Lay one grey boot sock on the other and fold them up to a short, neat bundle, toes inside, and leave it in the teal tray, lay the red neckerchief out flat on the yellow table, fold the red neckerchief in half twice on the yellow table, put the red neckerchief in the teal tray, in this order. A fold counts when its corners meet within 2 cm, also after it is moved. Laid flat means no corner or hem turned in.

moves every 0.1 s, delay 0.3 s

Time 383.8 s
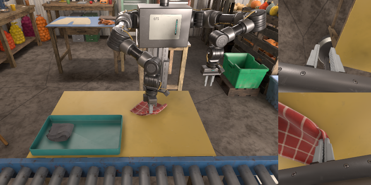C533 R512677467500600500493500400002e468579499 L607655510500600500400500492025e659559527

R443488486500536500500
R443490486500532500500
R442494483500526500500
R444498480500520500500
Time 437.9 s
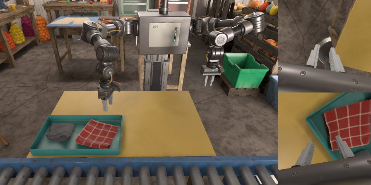C533 R459656454499600497472497404055e435573510 L608655510500600500400500492025e660564530

hold
hold
hold
hold
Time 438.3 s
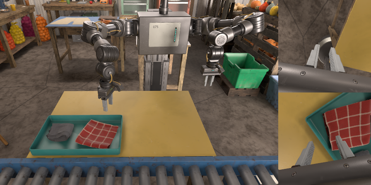C533 R459656454499600497472497404055e435573510 L607655510500600500400501492025e660564530

done
